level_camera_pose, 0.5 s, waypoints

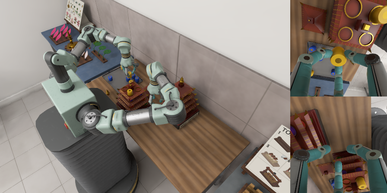R 13 870 768, 0 100 -1, -99 0 10, 41, tips 0 -29 146, 25 14 147, -25 14 147. L -168 873 1037, 0 100 0, -13 0 -99, 30, tips 0 22 146, 21 -12 146, -19 -11 146. Base. Camera 1118, -4 73 68, 100 6 0
R503718442500600499401500510041t500500500i500500500m500500500 L458718509500600500487500401030t500500500i500500500m500500500 B500500500

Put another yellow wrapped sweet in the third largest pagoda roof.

R504718442500600499401500510041 L472718487500600500473500404015t500481491i477513487m523513487
